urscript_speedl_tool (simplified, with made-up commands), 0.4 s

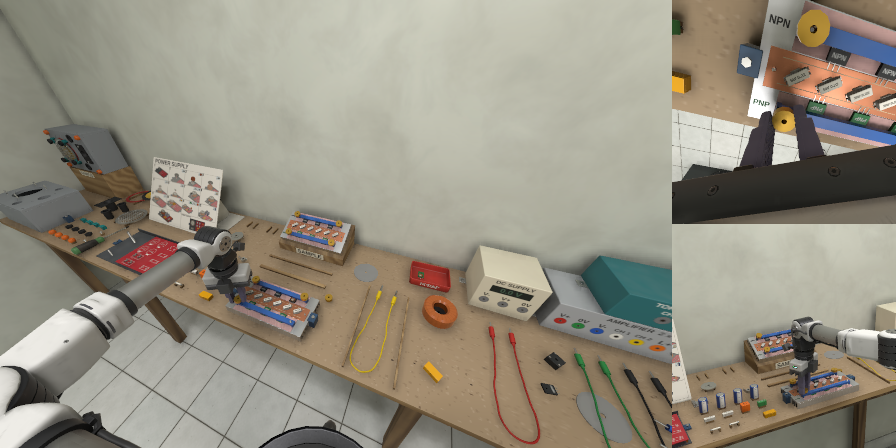R -295 575 412, 0 100 0, 99 0 12, 22. Base. Camera 633, 0 59 81, 100 0 0

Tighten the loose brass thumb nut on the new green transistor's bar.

speedl(in_tool([0.000, 0.001, 0.000, 0.00, -0.01, 1.97]), a=5)
rq_move(255)
set_base([0.000, 0.000, 0.000])
